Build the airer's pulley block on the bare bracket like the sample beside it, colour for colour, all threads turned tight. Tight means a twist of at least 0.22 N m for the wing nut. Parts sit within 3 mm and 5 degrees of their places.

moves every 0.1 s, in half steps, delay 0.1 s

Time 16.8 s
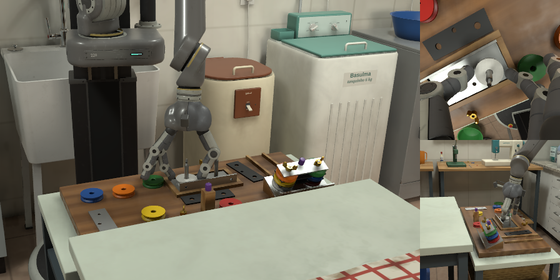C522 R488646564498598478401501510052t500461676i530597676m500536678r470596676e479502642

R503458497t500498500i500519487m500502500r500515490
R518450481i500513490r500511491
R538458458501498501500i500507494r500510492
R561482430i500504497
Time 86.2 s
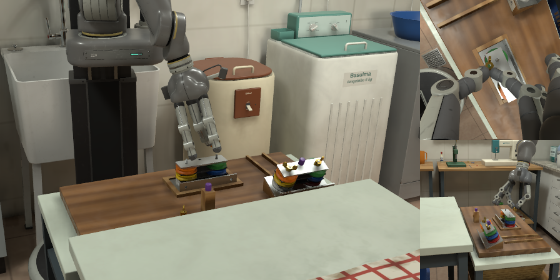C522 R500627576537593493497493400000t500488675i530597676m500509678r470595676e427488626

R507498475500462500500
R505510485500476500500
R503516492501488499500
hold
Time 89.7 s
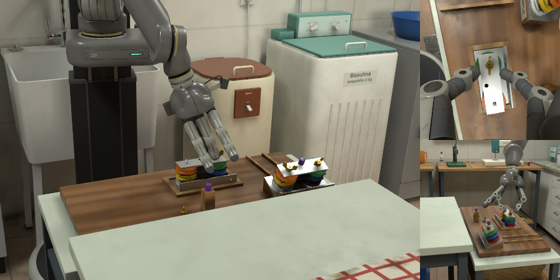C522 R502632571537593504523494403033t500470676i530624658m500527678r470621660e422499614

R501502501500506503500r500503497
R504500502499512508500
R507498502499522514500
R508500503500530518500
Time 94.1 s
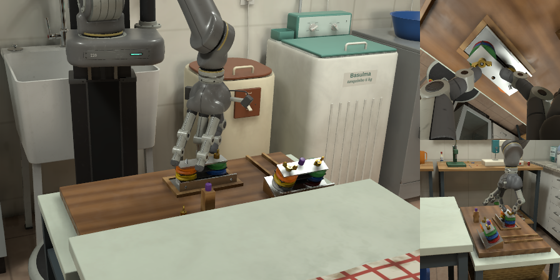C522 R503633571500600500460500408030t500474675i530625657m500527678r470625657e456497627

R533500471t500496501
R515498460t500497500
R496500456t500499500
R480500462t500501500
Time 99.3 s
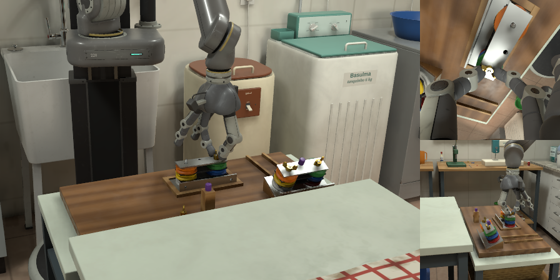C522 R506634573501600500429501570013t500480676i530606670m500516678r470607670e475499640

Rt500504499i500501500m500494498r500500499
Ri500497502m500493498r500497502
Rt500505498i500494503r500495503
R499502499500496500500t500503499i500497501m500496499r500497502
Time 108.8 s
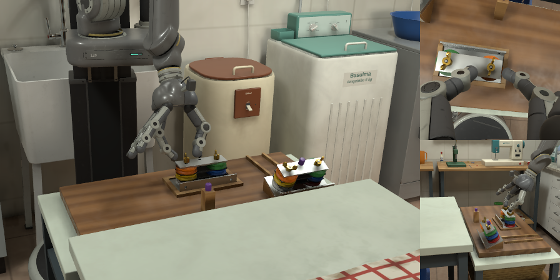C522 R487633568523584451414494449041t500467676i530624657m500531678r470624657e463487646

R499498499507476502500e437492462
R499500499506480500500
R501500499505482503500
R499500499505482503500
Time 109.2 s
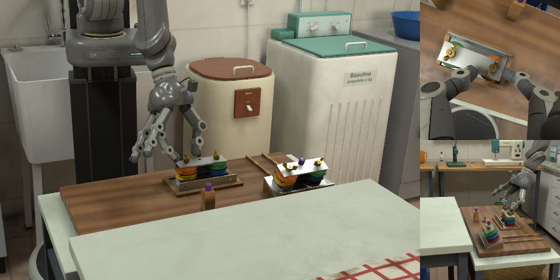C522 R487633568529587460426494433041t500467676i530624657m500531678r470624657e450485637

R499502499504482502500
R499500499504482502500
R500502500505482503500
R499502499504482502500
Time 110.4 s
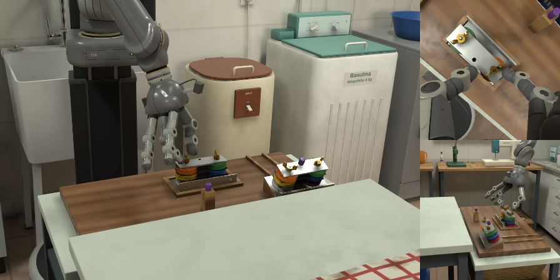C522 R487633567534592480460495408041t500467676i530624657m500531678r470624657e405498616

R503500495505448512500
R504500496503442513500
R503502495503440516500
R504502496500440516500e517536474
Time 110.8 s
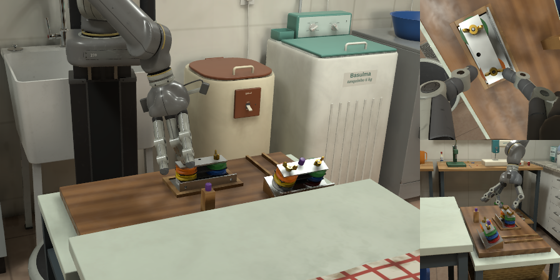C522 R487633566530595496498497400042t500467676i530624657m500532678r470624657e396510609

R506502498498438515500
R504500499496438517500
R504500496493440517500m500498500
R504500496492440515500m500499500e540506491
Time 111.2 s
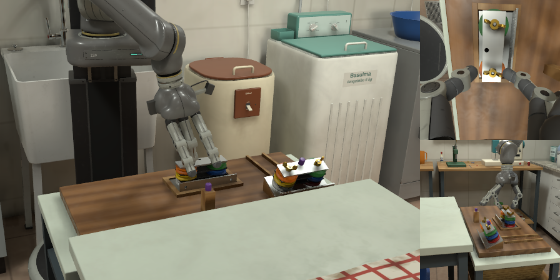C522 R487633565518598507544498410042t500467676i530624657m500532678r470624657e402516604

R503500497491442514500
R503500497489444512500
R503500500491452511500
R503500500493462507500
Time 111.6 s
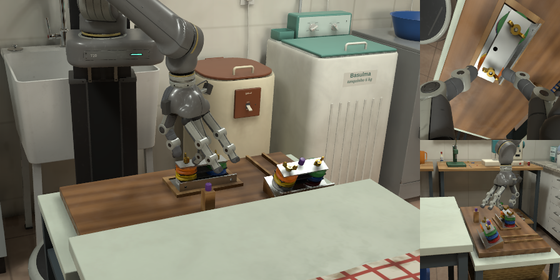C522 R488633564505600505579499439041t500467676i530624657m500531678r470624657e409516603

R501500499494472505500
R499500499496480504500t500503500m500497500
R504500499497490503500t500502500i500500501m500496499
R510500499m500498500e503506495
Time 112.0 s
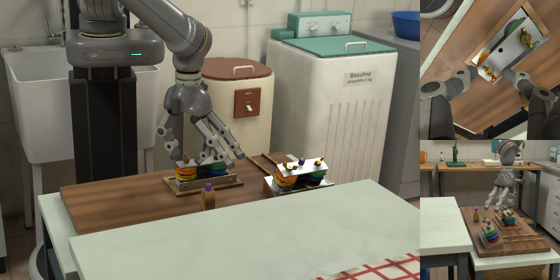C522 R488633564500600501591501459040t500467676i530624657m500530678r470624657e413514603

R512500505500500500500t500502500m500497500e503506495
R512502511t500505499i500495504m500492498r500495504
R509500510t500501500i500499500m500498500r500500499
Ri500501499m500502501
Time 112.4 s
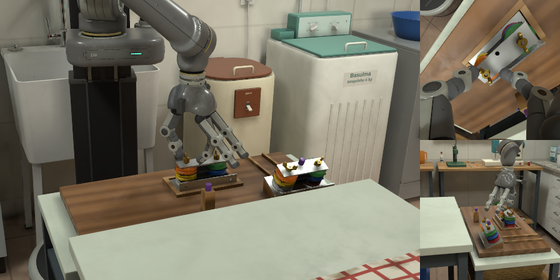C522 R491633565499600500592501460032t500470675i530623658m500525677r470623658e414515603

Rr500503497
Rr500501499
R504500502t500501501m500501500r500500501
R518500505r500500501
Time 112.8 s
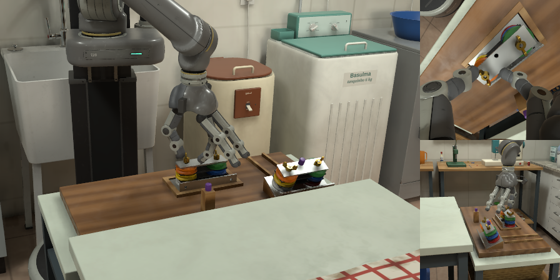C522 R491633566499600500592501460034t500469676i530624657m500527678r470624657e414515603

R535500506t500502500r500501500
R543502497
R538500482t500504499
R525500467
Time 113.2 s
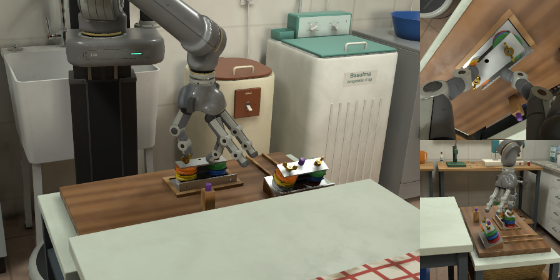C522 R497633566499600500592501460036t500468677i530624657m500527678r470625657e419516602

R510500459t500504499
R490500461
R472500466t500503499
R460500479e466500501
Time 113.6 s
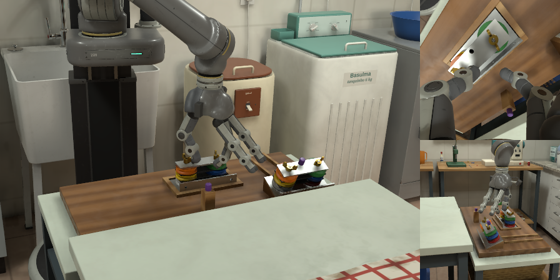C522 R500633559499600501592501460032t500472676i530624657m500527678r470624657e423520601

R455500497t500499500
R459500517t500497501
R470500535t500496501
R487502543t500495501
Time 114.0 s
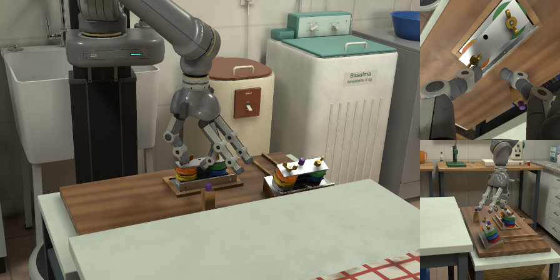C522 R492633557499600500592500460029t500475675i530624657m500527678r470624658e416518601

R507500544t500494501
R526500536t500495501
R540500524t500497501
R544500504e527514492
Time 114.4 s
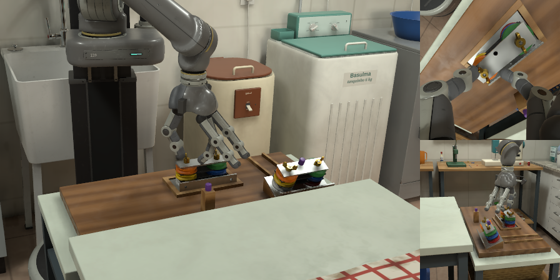C522 R492633565499600500592501460035t500469676i530624657m500527678r470624658e416515603

R539500484
R526500469t500502500
R511500461t500504499
R491500460
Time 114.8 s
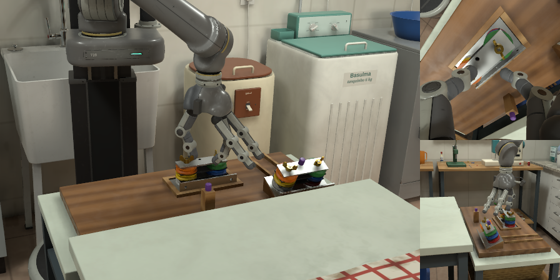C522 R500633563499600500592501460038t500466677i530624657m500527678r470624658e422518601

R474500462t500504499
R460500476t500503499
R452502494t500501500
R457502514e458486507
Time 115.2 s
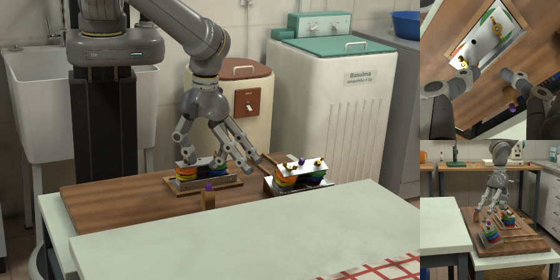C522 R497633556499600500592501460031t500473675i530624657m500527678r470624658e421520600

R467502532t500497501
R485502543t500496501
R504500544t500495501
R523500538
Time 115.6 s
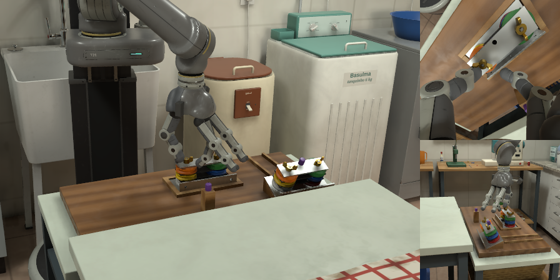C522 R490633561500600500592500460031t500473675i530624657m500527678r470624658e414516602

R537500526t500497501
R544500507
R542500487
R527500470t500502500
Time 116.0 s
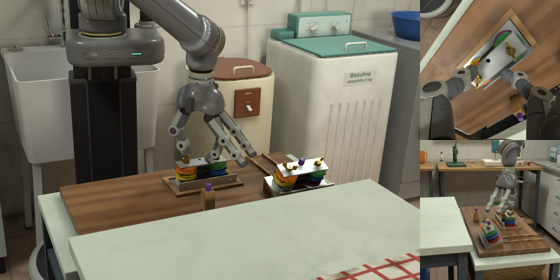C522 R496633566499600500592501460037t500467677i530624657m500527678r470624658e419516602

R512500460t500504499e509524489
R493500458
R477500462t500504499
R462500475t500503499
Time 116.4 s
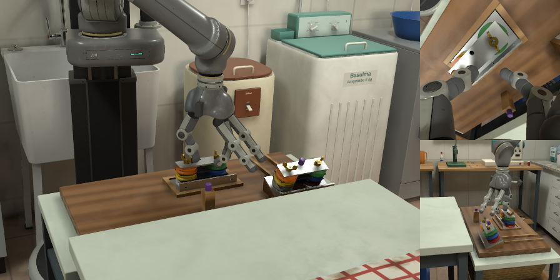C522 R500633559499600501592501460035t500469676i530624657m500527678r470624658e422520600

R454500493
R455500513
R464500529t500497501
R483502541t500496501
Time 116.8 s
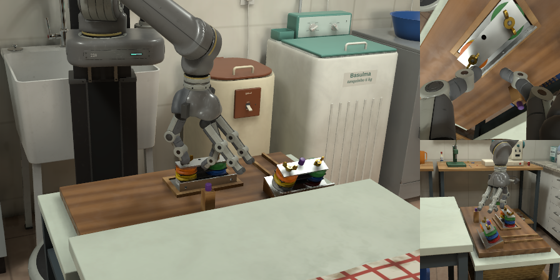C522 R492633557499600500592500460030t500474675i530624657m500527678r470624658e417518601

R503502546t500495501
R522500540
R535500528t500497501e517504498
R542500508
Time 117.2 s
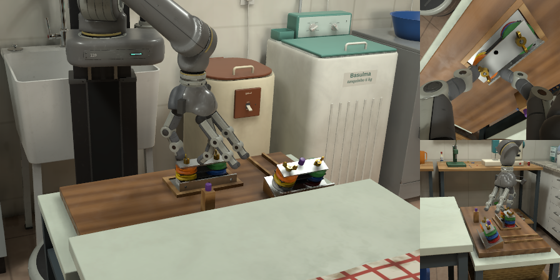C522 R491633565499600500592501460034t500470676i530624657m500527678r470624658e415515603

R542500490
R531500472t500502500
R517500461t500503499
R495500459t500504499
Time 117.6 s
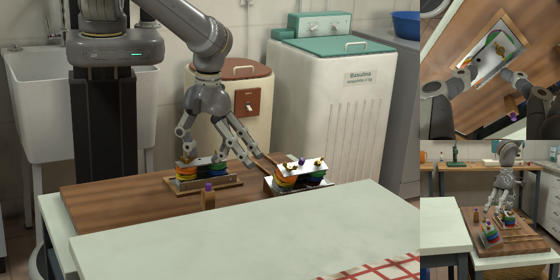C522 R500633564499600500592501460037t500467677i530624657m500527678r470624658e422518601

R478500460t500505499
R463500474
R455500492
R455500510e459488505
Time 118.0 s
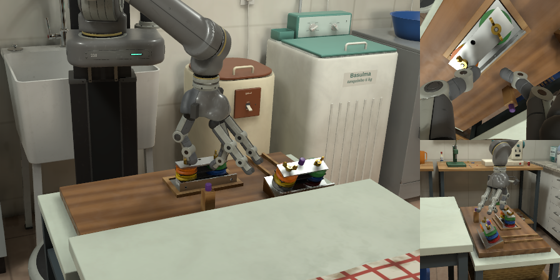C522 R497633556499600500592501460031t500473675i530624657m500527678r470624658e421520601

R463502527t500502501m500496500
R477504534t500503501m500489500
R491504532t500503501m500494500
R497504524t500504501m500495500
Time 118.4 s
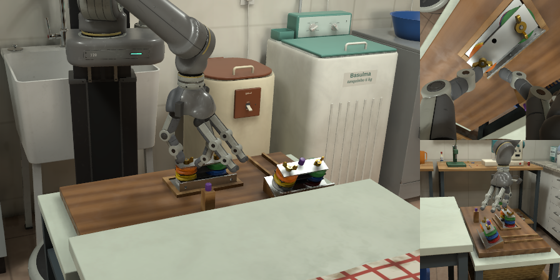C522 R489633560500600500592500460024t500477675i530624657m500523678r470624658e414517602

R499504517t500501500m500498499
R499504511t500503499i500497503m500493498r500498501
R498502510t500504498i500493506m500492497r500495504
Rt500506498i500493506m500491497r500494505
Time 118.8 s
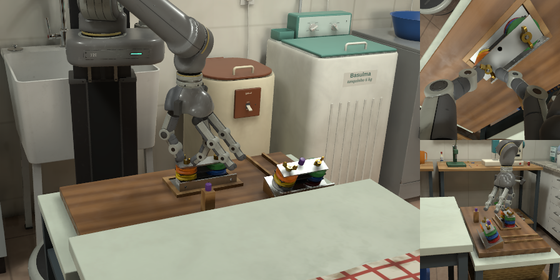C522 R489634563499600500592501460016t500479676i530624658m500518677r470623658e413515603

Rt500507498i500493506m500492497r500496503
Ri500492506m500492497r500497502
Rt500507498i500493505m500491497r500497502
R501500501500504500500t500508497i500495504m500489496r500499501
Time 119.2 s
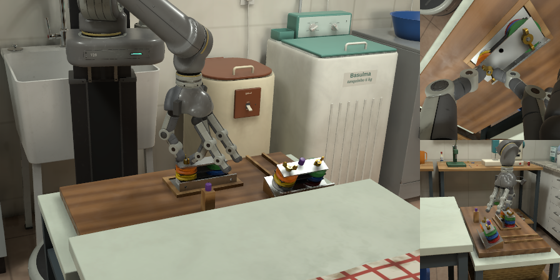C522 R488634564499600500592501460009t500481675i530615665m500514676r470612668e413515603

R500502503500538500500i500494504r500500499e526474514
R500500500500578500500i500494504m500490497r500501499e542458524
R500500500500598500500t500507498i500496502
R500500500500602500500t500506498i500497502m500491497r500502498
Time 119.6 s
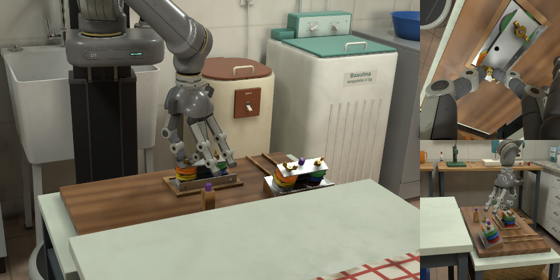C522 R488634564499600500576501435008t500482675i530607670m500514676r470606672e418510605

R499500501500602500500i500497502m500492497
R499500501500600500500t500505499i500496502m500494498
R499500501500600500500t500504499i500499501e515488511
R500502500500600500500i500499500m500495498
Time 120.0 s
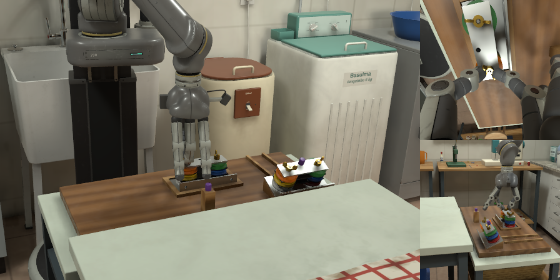C522 R488634564500600500508500400009t500482675i530603673m500514677r470602674e423506608

R500502500500590500500t500503499i500501499m500496499r500507496
R500500500500568500500i500504497r500508495
R500500500500550500500t500503499i500502499r500509494
R500502500500536500500e504496502
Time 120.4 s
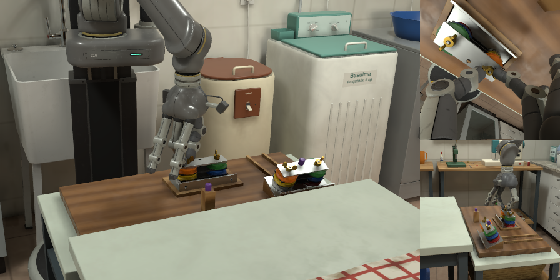C522 R488634564500600501446501416011t500481676i530604672m500516678r470605672e426504611

R500502500500526500500i500499500r500505496
R499502499500520500500t500503499i500502499m500495498
R500502500500514500500
Ri500501499r500506496
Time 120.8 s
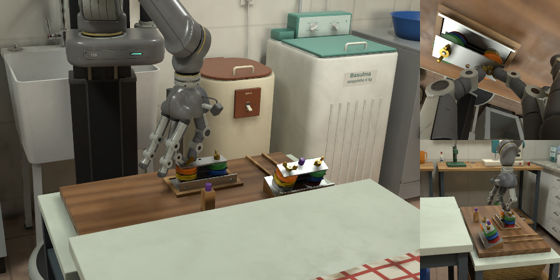C522 R488634564500600501430501429012t500481676i530605672m500516678r470608671e427503611

Rt500504499i500501499m500494498r500506496
Rt500505498i500499500m500492497r500503498
Ri500496502r500499500
R500502500500492500500t500503499i500497502m500496499r500499501
